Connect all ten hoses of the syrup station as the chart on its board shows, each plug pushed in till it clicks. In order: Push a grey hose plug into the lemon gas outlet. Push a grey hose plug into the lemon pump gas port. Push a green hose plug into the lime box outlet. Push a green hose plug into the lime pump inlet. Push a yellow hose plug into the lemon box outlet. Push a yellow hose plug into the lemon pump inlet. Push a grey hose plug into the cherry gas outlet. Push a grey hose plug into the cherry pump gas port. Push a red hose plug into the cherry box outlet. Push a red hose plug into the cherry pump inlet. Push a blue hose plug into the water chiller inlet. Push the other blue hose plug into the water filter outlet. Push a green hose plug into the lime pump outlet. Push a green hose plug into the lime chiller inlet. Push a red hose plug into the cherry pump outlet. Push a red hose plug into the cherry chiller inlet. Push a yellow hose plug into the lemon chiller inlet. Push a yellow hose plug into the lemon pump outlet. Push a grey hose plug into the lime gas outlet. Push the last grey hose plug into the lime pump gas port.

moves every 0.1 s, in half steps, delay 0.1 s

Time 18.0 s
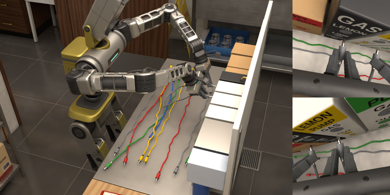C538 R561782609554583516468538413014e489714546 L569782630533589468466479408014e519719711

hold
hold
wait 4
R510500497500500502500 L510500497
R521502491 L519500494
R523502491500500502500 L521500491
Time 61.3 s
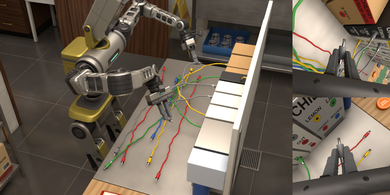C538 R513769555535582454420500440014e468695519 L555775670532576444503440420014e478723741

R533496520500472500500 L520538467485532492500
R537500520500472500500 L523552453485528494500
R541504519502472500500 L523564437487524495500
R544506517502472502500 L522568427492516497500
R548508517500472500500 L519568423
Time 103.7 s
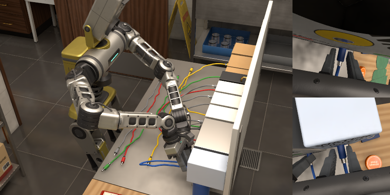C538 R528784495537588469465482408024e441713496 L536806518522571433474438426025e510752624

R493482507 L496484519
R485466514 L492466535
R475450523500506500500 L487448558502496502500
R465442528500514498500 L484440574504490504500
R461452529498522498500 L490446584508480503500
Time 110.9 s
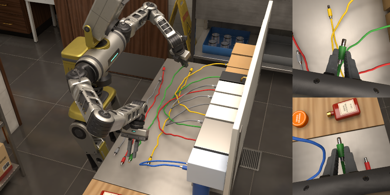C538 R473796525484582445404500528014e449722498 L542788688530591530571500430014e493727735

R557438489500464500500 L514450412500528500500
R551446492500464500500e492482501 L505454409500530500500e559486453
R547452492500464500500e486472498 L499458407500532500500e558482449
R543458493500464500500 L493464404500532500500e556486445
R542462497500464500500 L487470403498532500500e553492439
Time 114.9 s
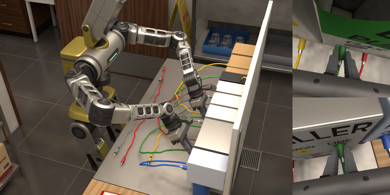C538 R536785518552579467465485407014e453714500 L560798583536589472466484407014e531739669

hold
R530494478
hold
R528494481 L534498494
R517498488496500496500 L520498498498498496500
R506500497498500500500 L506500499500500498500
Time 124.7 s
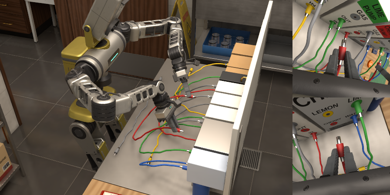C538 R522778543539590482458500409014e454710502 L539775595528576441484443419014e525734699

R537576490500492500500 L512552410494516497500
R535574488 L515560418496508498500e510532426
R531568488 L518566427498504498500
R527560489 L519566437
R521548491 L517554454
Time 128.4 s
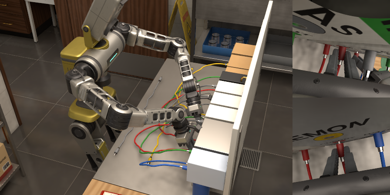C538 R542806538540591486465500406014e466726509 L552798560523572434473440425014e529747667

R539490475483502492500e518486514 L544494495486492498500
R537492476477502495500e527486523 L543494493480492500500
R537492476473502497500e527492525 L541496491476492501500
R535494476477502497500 L541496491478492501500
R534494478483502494500 L541496491484492500500
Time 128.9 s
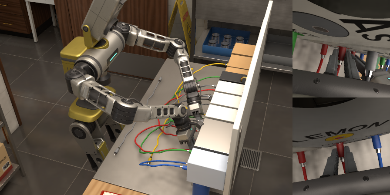C538 R542806537536589473466486407014e471724513 L552798560520563425476429434014e528750670

L541496491490492497500
R532494478
hold
hold
R519496488498500496500 L524498495498496498500
R505498495500500500500 L508500499498498500500
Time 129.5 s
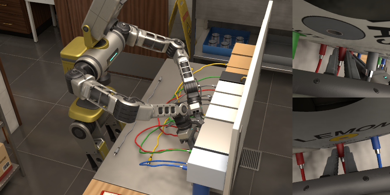C538 R543806537536588470466482408014e473724515 L552798560519560422477426437014e527752672

R504500498 L504500500
R504500498500500498510 L504500500500498498510
R504500498500500498509 L504500500500498500509
R504500498 L504500500
L500500500500500500500
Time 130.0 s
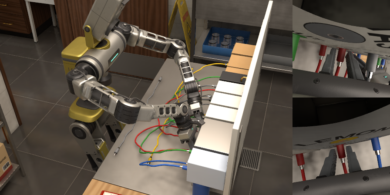C538 R543806537536589470466483408023e473724514 L552798560520560422478425437023e527752673

R498496502 L498498502
R493482507 L496486517
R485462512 L492472535
R476440521 L488456556
R469424526 L484446572
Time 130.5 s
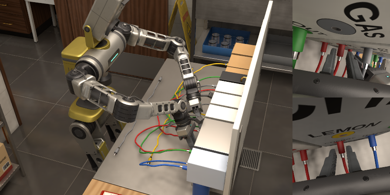C538 R541800539536588470466483408023e472722514 L551793565520560422477425437023e527751677

R465416530 L481440581e494462583
R463416530500504500500 L481440583502498500500e490454584
R461426527500514500500 L484448588504492504500
R458438523502526498500 L489458594509486505500
R462460519502532496500 L497470597513480507500
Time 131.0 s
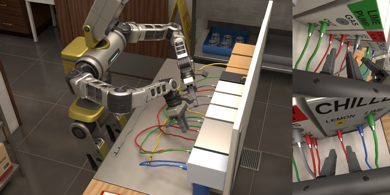C538 R531778546534588468459483410023e467709512 L546778588522561424481427435023e524741699

R469480512502534498500 L503482596515474508500
R475492507502534498500 L505492592517470510500
R475494507502534496500 L506494588519468510500
R473496507504534496500 L506496588519468508500
R473498507504534496500 L506496588519470508500
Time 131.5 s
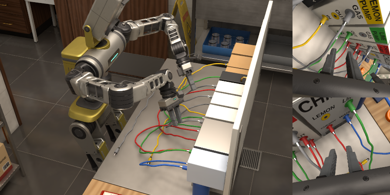C538 R522774549526588460432487428023e469706514 L546774614535574442505437423023e515735715

R473500507502532498500 L506500588517470510500e470474538
R475500507502532498500e507494509 L506502588517470510500
R473500507504534496500 L506504590519470508500
R473500507504534496500 L506508590519470508500
R471502507502534498500 L504512590517468510500
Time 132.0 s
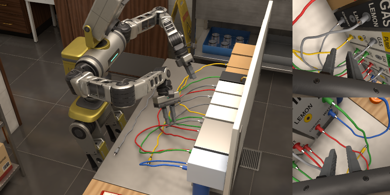C538 R515773551515588456412492453023e470705516 L548774638542585467533452419023e507729725

R471504507502534498500 L505516594517468510500
R471506507502534496500 L507520596519470508500
R471508507502534496500 L507524596519470508500
R471508507504534496500 L505530598517470510500
R471508509504534496500 L506536600517470510500
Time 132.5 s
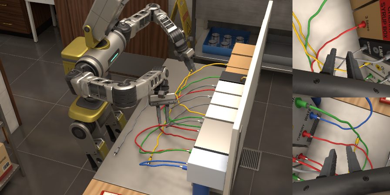C538 R507775553504589454402495483023e472707517 L549780664540592493559469426023e497727733

R469510508502534498500 L506542600519470508500
R469514508502534498500 L506546600519470508500
R469520510504534496500 L506550600517470508500
R469530510504532496500 L505550598517472508500
R475556507502528498500 L505550596517472508500
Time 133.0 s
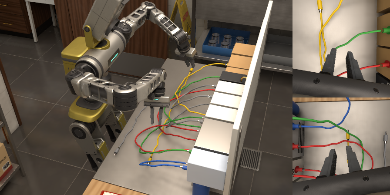C538 R498779555493590457401499515023e472710516 L550792692530594518580486442023e490726737

R481580506502522498500 L505550594517472506500
R490590503e515544510 L504548590515474506500
R496586500500504500500 L503540578513478507500
R500568500 L503530556511484505500
R500548500 L502518534506490503500
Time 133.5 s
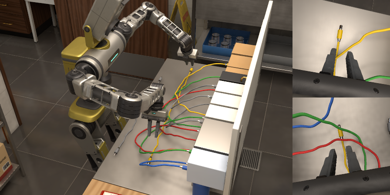C538 R494800556488590459404500529023e475721517 L551805716517591537592499462023e489727737

R500524500 L500508516
hold
L500500502
R500500500
R500504500 L502502500
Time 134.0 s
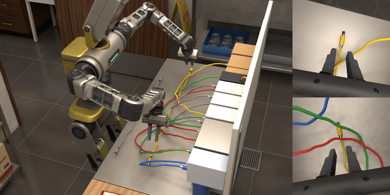C538 R494805556488591459404500528023e476724518 L551806719515591539593500464023e489727737

R503526506 L502512504
R503550508 L505524509502498500500
R500564496 L508536517
R494564481 L508542519
R491552471 L509544521
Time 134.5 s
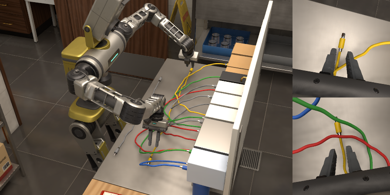C538 R494816556488591459404500528023e477730520 L552812722514591540594500465023e491729736

R488538467 L510544519
R488522463 L508536515
R487510461 L505526511
R489506461 L503520510
R490506467 L503516508
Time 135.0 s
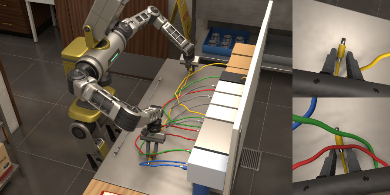C538 R491823546488591459404500528023e472734515 L554822726514591540594500465023e494732734

R494502481
L500502500
hold
R498500500500500500477 L500500500500500500477
hold
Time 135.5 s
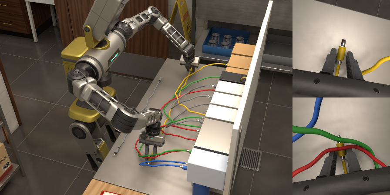C538 R491824543488591459404500528023e469733512 L554824727515591540594500465023e494733734

hold
hold
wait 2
R505498511 L481492512500496500500
R509494525 L461484527500492498500
R511488539 L438474541500488498500
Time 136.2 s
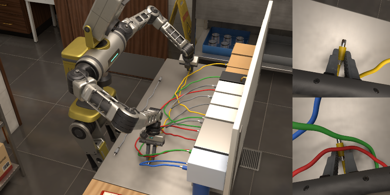C538 R491824544488591459404500528014e470733513 L551823729514590540594500467014e493732734

R513484547 L427464547500486500500
R516474549 L426448537500486502500e431458528
R513464547e525484527 L436432520502488502500e426462525
R513450539502498500500 L460420489504498502500
R511440529502496498500 L489418461506508503500
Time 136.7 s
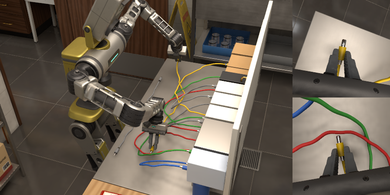C538 R494816557488591459404500528014e476733520 L534808737510590543597500478014e476721742

R508440519502490498500 L510434448509520507500
R507442511500484498500 L522452449513528509500
R504450504500480498500 L529466452515532508500
R504460500502478498500 L531472452515532508500
R504468496502476498500 L529474452515532508500
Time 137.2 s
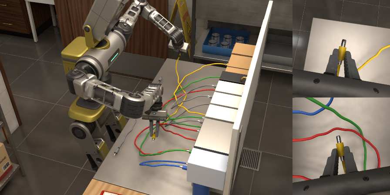C538 R496802561495591459401502517014e477723520 L537795725514586548591508459014e477721741

R503472494502476496500 L529474454517530508500
R503474494502478496500 L529474456515530508500
R501476494502478498500 L529474454515532508500
R503476492502478498500 L527474453515532508500
R503476492502478496500 L526474451515532508500
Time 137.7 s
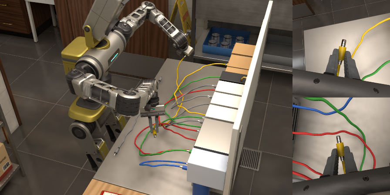C538 R497794559507592461400505493014e474717517 L546787711524579556572524435014e489726737

R505476491502478496500 L526476451515530508500
R505478491502476498500 L524476447515530508500
R507478491502476498500 L524476443515532508500
R509478489502478496500 L521478437515532508500
R513478488502478496500 L518478433515530508500
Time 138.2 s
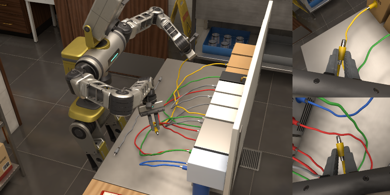C538 R499787556519592465405508471014e468712512 L553780696535574558547540421014e501731730

R515480488502478498500 L516480428515530508500e549506456
R517480488502478498500 L513482418515532508500e554492447
R517480488502476496500 L508484411515532508500e559472437
R517480488502476496500 L501486403513530509500e561456422
R516482486502478498500 L494488398511526507500e559454415
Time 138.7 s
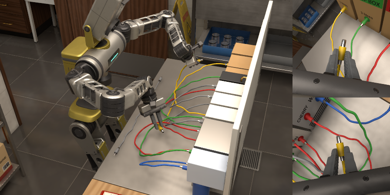C538 R503782553529591471413512451014e461709507 L556775674546568556519554418014e516730716

R517482488502478498500 L486494397511522505500
R517482488502478496500 L482500397509520505500e543466398
R517484490502476496500 L478502398509518505500e536462391
R515484488502476496500 L474502398507516505500e525462386
R515486488502478498500 L474504398507514505500e512454382
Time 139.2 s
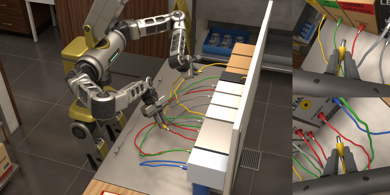C538 R508777550537591480426515434014e453707502 L552774646554565553501563422014e529720689

R515488490502478498500e473500489 L474504398507514505500e500452379
R517488490502478496500 L474502396507516505500e488450379
R521488488502476496500 L474502398507516505500e481466385
R526494485502476498500 L474504398506516503500e478494398
R536496484502478498500 L478508400506516503500e477512408
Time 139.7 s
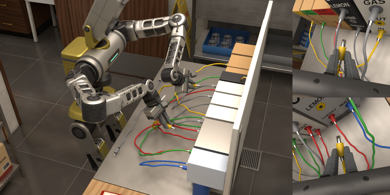C538 R513774547543590490443518420014e445707498 L546775618558564550487568427014e529708657

R544500481502478496500 L493524408507516505500e476524418
R552506480502478496500 L511540422507516505500
R556518479500480498500 L536558466504512504500
R556526483500482498500 L558568511
R549534490502486498500 L567568539
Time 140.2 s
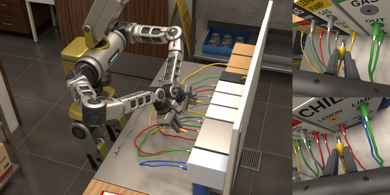C538 R526776541547589500460520410014e446710498 L549785600562564546476571434014e524715638

R539540493502490498500 L559560541
R530538495 L544544533500502500500
R520532500 L531530523
R510516501 L516516512
R504504500
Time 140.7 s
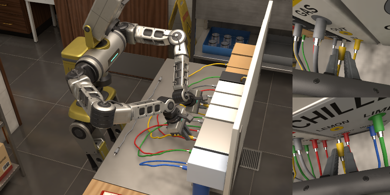C538 R535786540547588503466521408014e452715500 L562798609562564546476571434014e528723644

hold
hold
R504500498 L504498498
R509500495 L509498495
R513500494498500502500 L511498493
R513500494 L509500493
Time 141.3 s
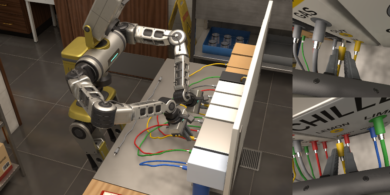C538 R536786540548588503466521408014e453715500 L563798609562564546476571434014e528723644

R508500497
hold
hold
hold
R508500497 L510500497
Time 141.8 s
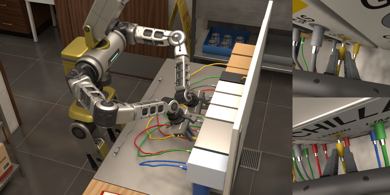C538 R538786539547588502466520408014e454715501 L564798608562564545476571434014e528724644

R515500494 L515498494498502500500e499498494
R513500494 L511500495e497492494
R508500497502500498500e498498500 L506500497e502494498
Le500500498
R506500497500500498500
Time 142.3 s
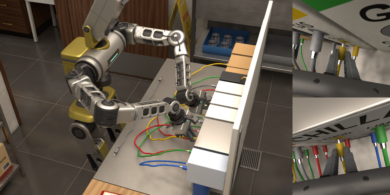C538 R540786539547588503466521408014e455716502 L566798607562564545475570433014e527723643

hold
hold
R511498495500500500500 L512498497500502498500
R519496490 L519496494500502496500
R527496487500502496500 L527494493497502494500
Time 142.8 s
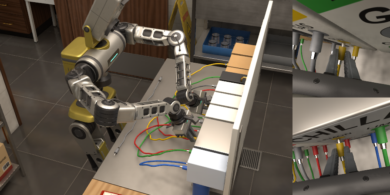C538 R540786539546589503466521408014e456715502 L566798607562564545475570434014e527723643

R532494482497502492500 L531492492497502492500
R536492480497504490500 L533488492497504490500
R541490475495506489500 L539488491
R539490475491504491500 L539488491491504491500
R537492476485504494500 L538490494485502494500
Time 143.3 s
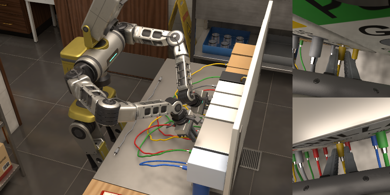C538 R542786538546589502466520408014e457716503 L568797607562565543474569433014e527724643

R532494478479504496500 L536492496479502496500
R532496478475504497500 L534492496477502497500
R532496478478504499500 L534494498481502496500
R532496478481502496500 L532494498487500495500
L532494498491500493500
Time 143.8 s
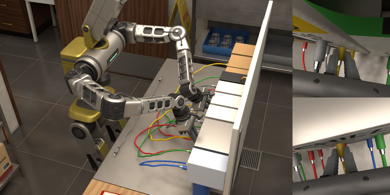C538 R543786537542590489465505406014e462713507 L569798606560574532471557423014e530722650

L532494498495500493500
hold
hold
R517498488498502496500 L518496498500500496500
R506500497500500498500 L506498499500500498500
R504500500500500498500 L504498500
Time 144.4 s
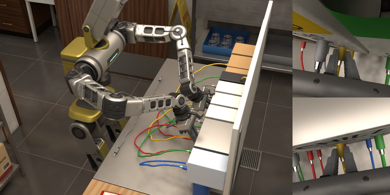C538 R543786537541590488465503406014e463713507 L569798606559575530471555422014e530722652

R504500500500500498510 L504500500500502498510
R504500500500500498509 L504500500500502500509
L502500500500500500500
hold
R498496498 L500496498
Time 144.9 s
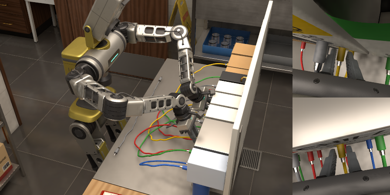C538 R543786537542590488465503406023e463713507 L569798606559574530471555422023e530721652

R492482501 L487482493
R483464506e485474496 L472462485e497472494
R465446512500504500500 L455442479e492458487
R451438516500512500500 L443430476
R444448517500520500500 L434428488498494500500
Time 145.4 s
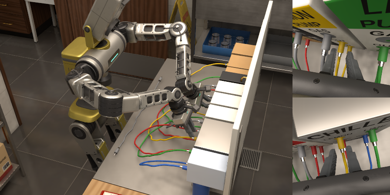C538 R539779539542590487464503407023e459708506 L564790603560574530471555422023e529716651

R442466519500528502500 L434430502494484499500
R444484519500532502500 L445450529490474497500
R448496518500532502500 L458470551487470495500
R450502518500532502500 L467486564487466495500
R450504518500532500500 L471494566487466495500e505486540
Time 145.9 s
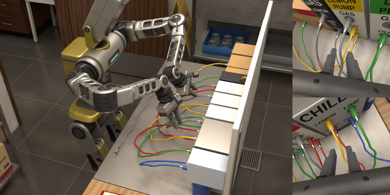C538 R522771544536590476440503420023e455702505 L547774609556575535488549413023e528708655

R448506518500530500500 L473496566487466495500e501474540
R448510518500530502500 L474498568487466495500e499476542
R448512518500532502500 L474502569487466495500e499486546
R448514520500532502500 L476504569487466495500
R448514520500532500500 L474506568487466495500
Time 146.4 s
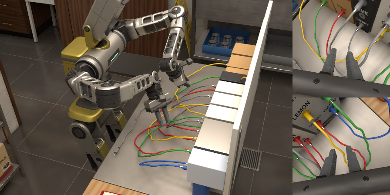C538 R508773548527590467419503442023e458700507 L539774627547578542519537409023e529703667

R448516518500532500500 L472510568488466497500
R448520518500532502500e520498514 L472514570488466497500
R450524518500532502500 L472516570487466495500
R453526515500532500500 L474520569487466495500
R453528515500532502500 L476526571489466495500
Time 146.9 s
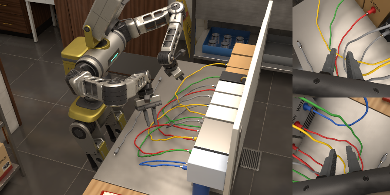C538 R493778553515591460405502468023e463701511 L531777646537581545549524416023e528705684

R453532515500532502500 L480530569489466495500
R452534518500532502500 L484534568487468495500
R450538518500530500500 L486540568485468496500
R448542520500530500500 L486546570487466495500
R442546521500532500500 L481552575487466495500
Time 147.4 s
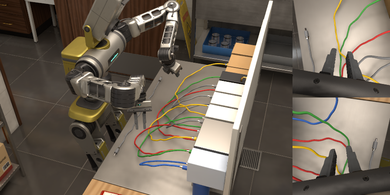C538 R481786557503591458400501494023e470707515 L526786663527585545572513431023e522712704

R436550522500532502500 L473556576487468495500e438556594
R433550526500532502500e526550519 L465556579487468495500e425560595
R431550526502530500500e525550523 L459552579489470495500e411548585
R436546524502526500500 L462544569489474495500e411528569
R446538520500522500500 L466534554492478497500e425514549
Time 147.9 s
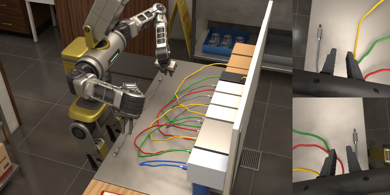C538 R462801564489591459403500526023e478720521 L517802686517590541591502458023e503726728

R461524515500516500500 L474524537496486498500
R475512511500510500500 L482512522498494498500
R487506506 L491504509
L496502502500498500500
L500500500
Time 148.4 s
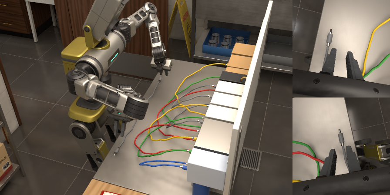C538 R454806567485591460407501536023e480728525 L512806693515591539594499466023e490728736

hold
R500502498 L500502500
R497516492 L495516509506500499500
R494534485 L486532520514500496500
R491548479 L475548531521500493500e528524481
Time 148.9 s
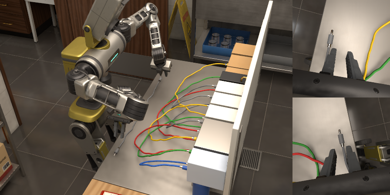C538 R454809566485591460407501536023e480729524 L511808694515589542594500467023e491728736

R489554477 L468556538523498493500e528536481
R489552477502500502500e475538477 L474556537515498494500e513532488
R494544481e468544471 L491544529508500497500e500520498
R494532485e471536477 L499530522e498508500
R497522490e480524484 L502520514
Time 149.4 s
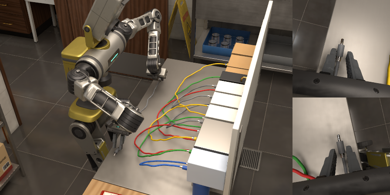C538 R451822560484591461407499536023e475738519 L506821703518582555595501468023e496735732

R498510496e489514493 L503510506
hold
R500500500
hold
R500500500500500500477 L500500500500500500477
hold
